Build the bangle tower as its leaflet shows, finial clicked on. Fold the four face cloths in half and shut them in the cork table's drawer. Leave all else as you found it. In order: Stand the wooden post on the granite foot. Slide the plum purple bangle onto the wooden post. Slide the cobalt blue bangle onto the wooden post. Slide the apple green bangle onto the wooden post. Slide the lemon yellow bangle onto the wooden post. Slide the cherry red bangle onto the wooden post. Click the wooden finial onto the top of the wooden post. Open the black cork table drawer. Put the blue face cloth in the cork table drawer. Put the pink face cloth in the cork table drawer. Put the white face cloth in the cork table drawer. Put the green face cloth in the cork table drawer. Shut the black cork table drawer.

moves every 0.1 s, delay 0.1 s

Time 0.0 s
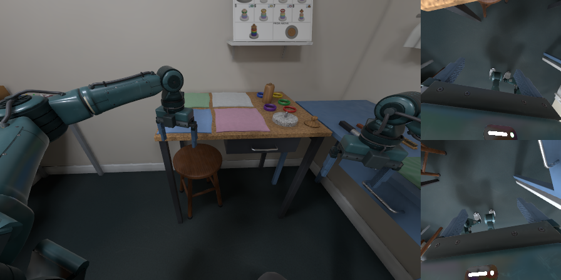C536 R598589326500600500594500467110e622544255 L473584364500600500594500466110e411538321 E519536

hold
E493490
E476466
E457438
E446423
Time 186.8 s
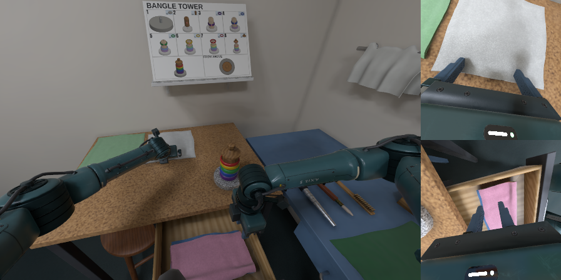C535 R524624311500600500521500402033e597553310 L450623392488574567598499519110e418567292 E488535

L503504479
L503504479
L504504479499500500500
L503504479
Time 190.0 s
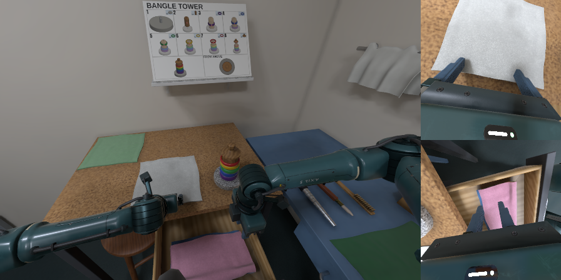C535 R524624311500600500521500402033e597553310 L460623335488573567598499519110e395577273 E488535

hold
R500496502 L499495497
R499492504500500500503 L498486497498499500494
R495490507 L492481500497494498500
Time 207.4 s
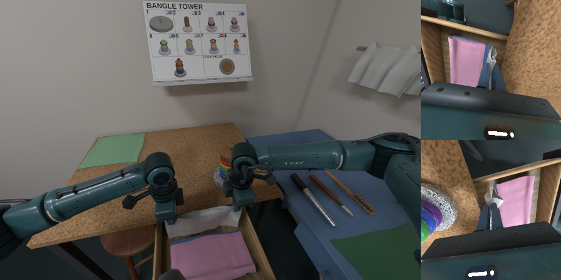C535 R521620325500600500520500402005e594554312 L471620315500600499479501598008e404572282 E488535

R500507499 L500506498501500500500
R500511498e501501500 L500511497
R501512496500499501500 L500513496
R502511494 L501512493
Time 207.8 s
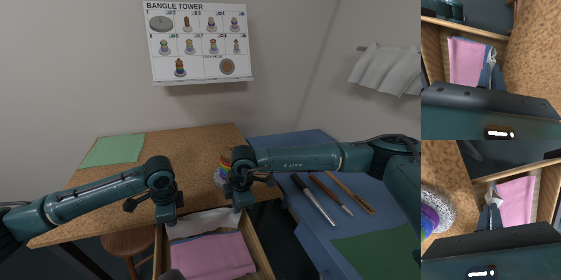C535 R521623325500600500520500402005e594554312 L471623314500600500480500598008e403574281 E488535

R502510490 L503510490
R503508488 L503508488
R503506487 L503505486e500510494
R503505486 L503505486e502517491
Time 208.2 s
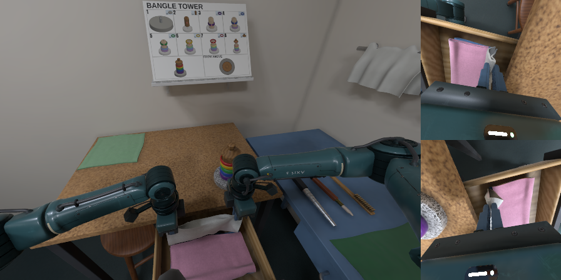C535 R522627320500600500521500402005e595556310 L472627310500600500480500598008e403577279 E488535

R503505486 L503506486e504521489
R503506487 L503507487e504521488
R503507487499500500500 L503507487e505518488
R503509488 L503508488e504516489
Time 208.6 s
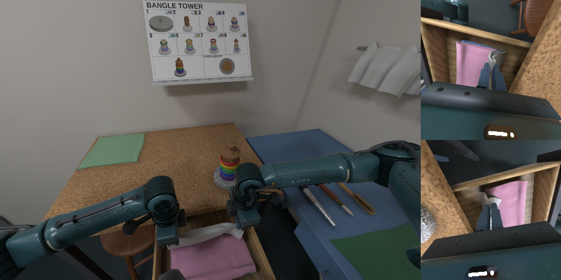C535 R523630315500600500521500402005e597558309 L473630304500600500479500598008e404586274 E488535

R503509488 L503509488e504515490
R503510489 L503510488e504514490
R503510489 L503510489e503512490
R502510489 L503510489e503512490
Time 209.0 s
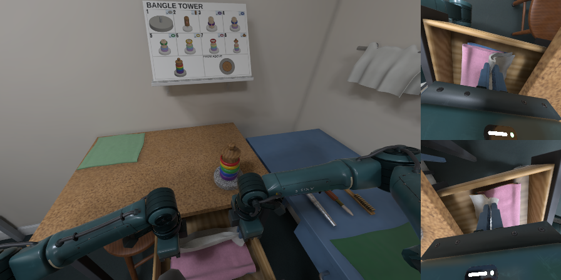C535 R525634310500600500521500402005e597560308 L475634299500600500479500598008e406592269 E488535

R502509489 L502510489e503511490
R502510489 L502510489e503510490
R503510489 L502511489e502510490
R502511489 L502511489e502510490
